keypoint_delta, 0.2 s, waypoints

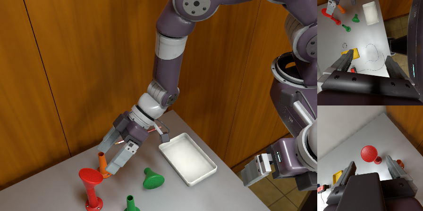R -132 703 524, -64 61 -46, -35 30 89, 91. L 205 498 333, -16 94 31, 98 11 15, 94. Camera 872, 0 70 71, 100 0 0

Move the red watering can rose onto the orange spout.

R495505499504501498498497497 L501500499499500501499500501
